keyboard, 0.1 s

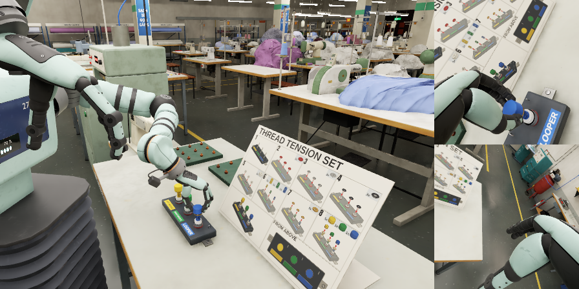R -154 112 291, 0 100 0, 99 0 -15, 81, tips 13 -10 103, 18 89 104, 3 90 105. L -58 454 678, 2 100 1, -100 2 -7, 19, tips 14 -23 104, 20 -54 105, 5 -56 105. Base. Camera 1336, 0 37 93, 100 1 0

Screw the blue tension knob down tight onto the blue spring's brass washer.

L> e12 x17 thumb -1 2 1
